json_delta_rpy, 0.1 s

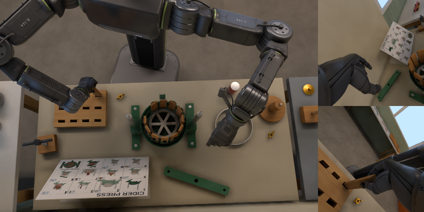R 322 -124 893, -7 20 -98, -95 -31 0, 7, tips 14 32 103, 18 52 104, 3 50 101, -8 33 56, -18 33 50. L 432 400 1141, 10 -4 -99, -93 34 -11, 32, tips 13 -9 104, 13 -70 106, 5 -36 62, -9 -34 56, -18 -32 50. Base. Camera 564 246 2048, -20 -5 -98, -25 97 0

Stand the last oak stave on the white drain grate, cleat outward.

{"right": {"position": {"x": 0.3, "y": 0.0, "z": 20.2}, "rotation": {"roll": -0.1, "pitch": 0.0, "yaw": -7.6}, "grip": 0.00}, "left": {"grip": 0.40}}
